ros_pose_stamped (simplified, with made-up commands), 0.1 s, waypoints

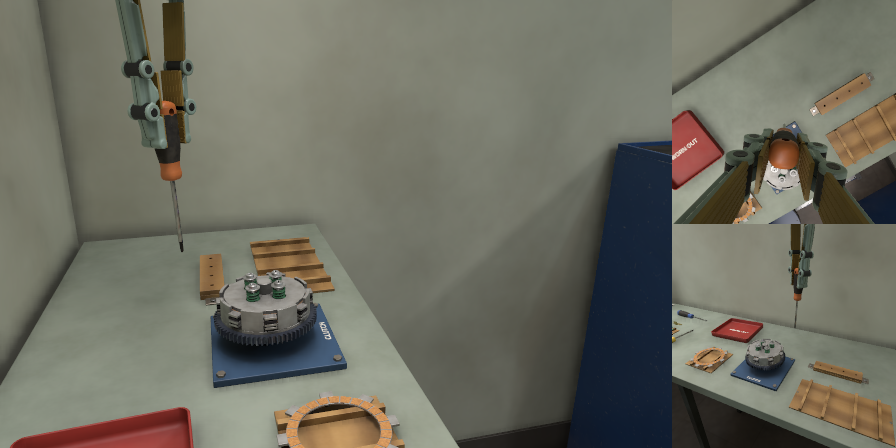R 926 2 295, -1 0 -100, -1 -100 0, 31. Base. Camera 429 524 395, 42 -85 -32, -90 -44 0
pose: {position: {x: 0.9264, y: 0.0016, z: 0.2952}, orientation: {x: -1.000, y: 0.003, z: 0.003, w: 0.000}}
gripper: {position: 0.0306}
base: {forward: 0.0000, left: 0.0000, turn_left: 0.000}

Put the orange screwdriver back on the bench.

pose: {position: {x: 0.9380, y: 0.0046, z: 0.2945}, orientation: {x: -0.995, y: 0.099, z: -0.003, w: 0.000}}
gripper: {position: 0.0214}
